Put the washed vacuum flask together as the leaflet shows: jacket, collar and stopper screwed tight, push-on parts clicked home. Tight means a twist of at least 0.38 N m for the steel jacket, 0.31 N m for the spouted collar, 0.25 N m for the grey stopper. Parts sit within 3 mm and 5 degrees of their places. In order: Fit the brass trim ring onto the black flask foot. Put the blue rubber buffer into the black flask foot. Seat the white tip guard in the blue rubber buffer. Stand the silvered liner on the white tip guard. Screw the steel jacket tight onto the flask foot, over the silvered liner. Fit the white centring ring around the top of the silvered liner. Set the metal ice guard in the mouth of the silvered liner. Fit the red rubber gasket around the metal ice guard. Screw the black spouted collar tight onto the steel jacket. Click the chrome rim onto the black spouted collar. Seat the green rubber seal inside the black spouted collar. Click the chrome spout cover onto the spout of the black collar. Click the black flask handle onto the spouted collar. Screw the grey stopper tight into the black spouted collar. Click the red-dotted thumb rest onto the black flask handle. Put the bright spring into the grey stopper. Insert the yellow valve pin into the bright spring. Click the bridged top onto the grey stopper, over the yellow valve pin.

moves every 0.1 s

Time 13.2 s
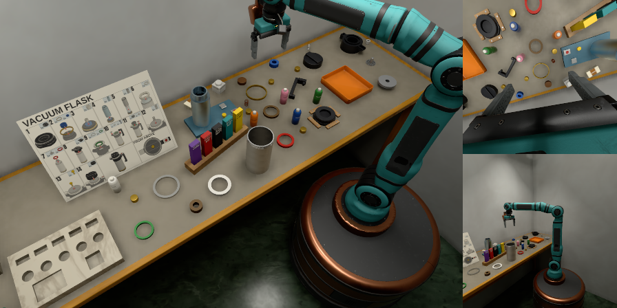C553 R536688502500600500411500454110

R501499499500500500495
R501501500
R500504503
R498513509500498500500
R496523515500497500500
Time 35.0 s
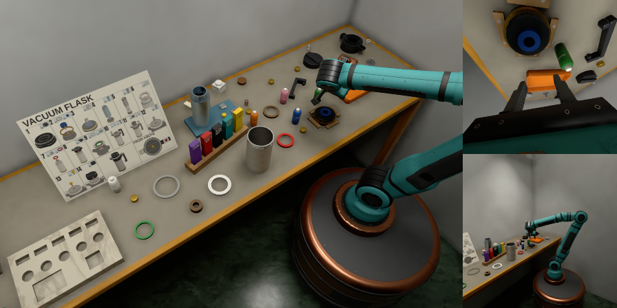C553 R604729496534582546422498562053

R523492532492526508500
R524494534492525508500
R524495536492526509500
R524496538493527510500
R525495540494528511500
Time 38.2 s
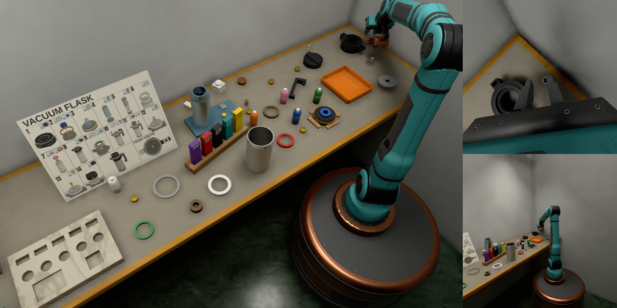C553 R667737606500584554600500500028

hold
hold
R499498498
hold
hold
R500498499
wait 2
R501502500500499500500
R503506502500498500500
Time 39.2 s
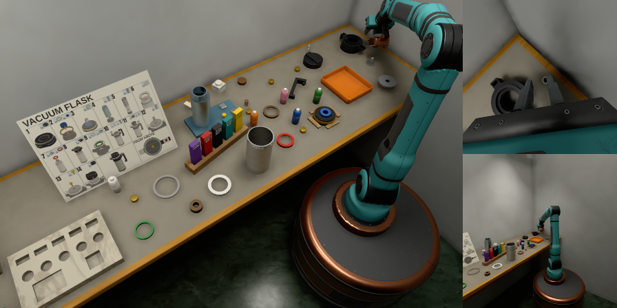C553 R667737606500584554600500501028

R506513505500497500500
R508518506500496500500
R506521504
R504522502
R501518500
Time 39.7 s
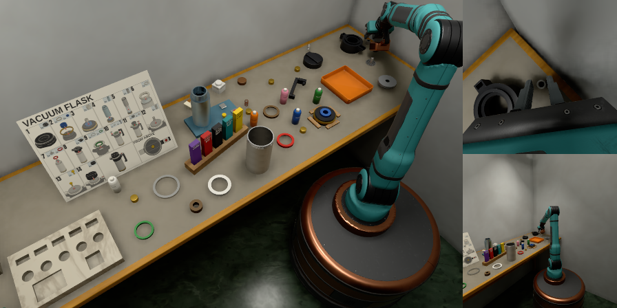C553 R669746609497584554600500505028

R500513499
R499507499
hold
hold
hold
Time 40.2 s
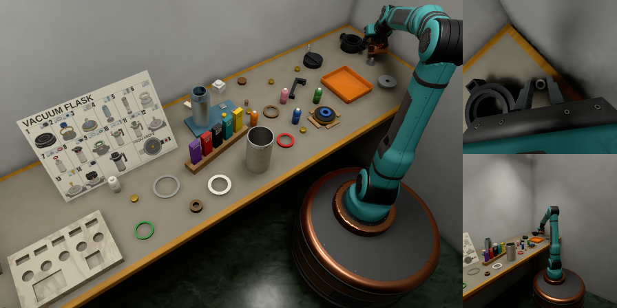C553 R669749609497584554600500505028

R500498498500500500486
hold
hold
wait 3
R500495499
R500490499
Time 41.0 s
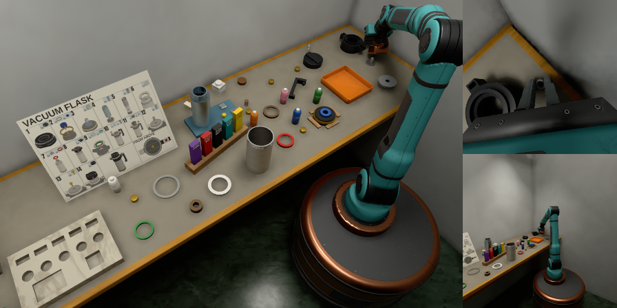C553 R669748609497584554600500505018

R498479497
R496468494500499500500
R490460484500496500500
R485460474500493500500
R477468462500488500500
